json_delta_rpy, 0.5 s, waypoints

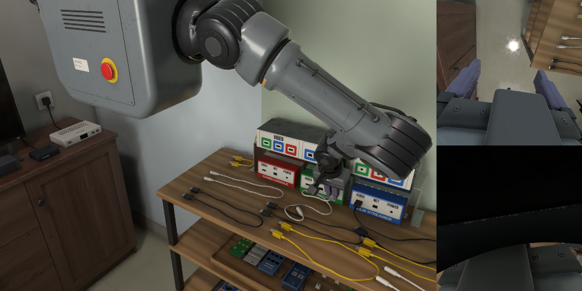R 442 -335 50, 41 1 -91, 0 -100 -1, 11. L 360 370 359, 0 0 -100, 0 -100 0, 94. Base. Camera -472 -613 704, 69 55 -46, 60 -80 -5

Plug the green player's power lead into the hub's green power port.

{"right": {"position": {"x": -16.8, "y": 2.2, "z": 22.0}, "rotation": {"roll": -0.2, "pitch": 0.0, "yaw": 1.0}, "grip": 0.23}, "left": {"position": {"x": -0.4, "y": -0.1, "z": -0.2}}, "base": {"forward": -0.1, "left": 0.0, "turn_left": 0.0}}
